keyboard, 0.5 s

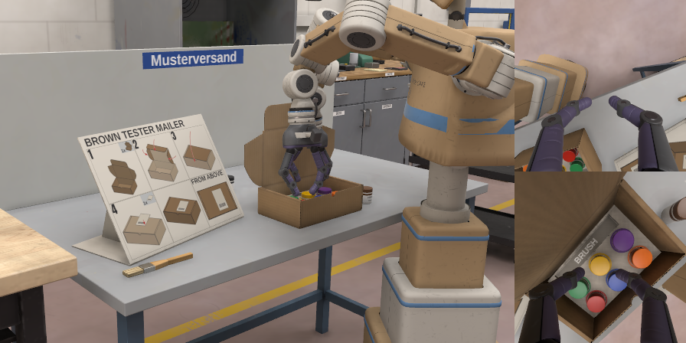R 151 451 1678, 2 99 17, 99 0 -14, 46, tips 0 -32 146, 0 31 146. L 113 396 1377, 6 99 -16, -93 0 -37, 25, tips 0 21 146, 0 -21 146. Base. Camera 548, 0 25 97, 100 -2 0

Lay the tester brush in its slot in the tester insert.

R> r19 w1 x17 index 0 -2 0
